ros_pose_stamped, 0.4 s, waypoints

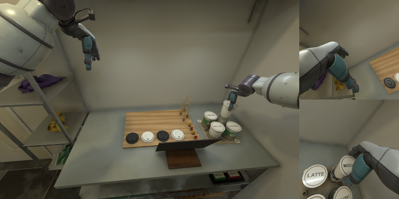R 735 -667 219, -1 -1 -100, 79 -61 0, 79, tips 21 8 153, 34 108 154, 9 107 155. L 743 195 561, 0 0 -100, -100 0 0, 119, tips 22 14 152, 30 -130 154, 6 -130 154. Base. Camera 139 -11 747, 81 -10 -58, -12 -99 0
right_pose: {position: {x: 0.7346, y: -0.6668, z: 0.2192}, orientation: {x: 0.897, y: 0.442, z: -0.005, w: 0.002}}
right_gripper: {position: 0.0785}
right_thumb: {thumb_x: 0.0213, thumb_y: 0.0083, thumb_z: 0.1530}
right_index: {index_x: 0.0340, index_y: 0.1075, index_z: 0.1544}
right_middle: {middle_x: 0.0089, middle_y: 0.1069, middle_z: 0.1546}
left_pose: {position: {x: 0.7426, y: 0.1955, z: 0.5614}, orientation: {x: -0.707, y: 0.707, z: 0.002, w: 0.001}}
left_gripper: {position: 0.1190}
left_thumb: {thumb_x: 0.0215, thumb_y: 0.0136, thumb_z: 0.1519}
left_index: {index_x: 0.0299, index_y: -0.1296, index_z: 0.1536}
left_middle: {middle_x: 0.0058, middle_y: -0.1301, middle_z: 0.1545}
base: {forward: 0.0000, left: 0.0000, turn_left: 0.000}

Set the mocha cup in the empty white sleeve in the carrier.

right_pose: {position: {x: 0.7355, y: -0.6683, z: 0.1709}, orientation: {x: 0.895, y: 0.445, z: -0.012, w: 0.011}}
right_gripper: {position: 0.0639}
right_thumb: {thumb_x: 0.0215, thumb_y: 0.0182, thumb_z: 0.1530}
right_index: {index_x: 0.0329, index_y: 0.1011, index_z: 0.1544}
right_middle: {middle_x: 0.0088, middle_y: 0.1017, middle_z: 0.1541}
left_pose: {position: {x: 0.7427, y: 0.1962, z: 0.5620}, orientation: {x: -0.707, y: 0.707, z: 0.002, w: 0.001}}
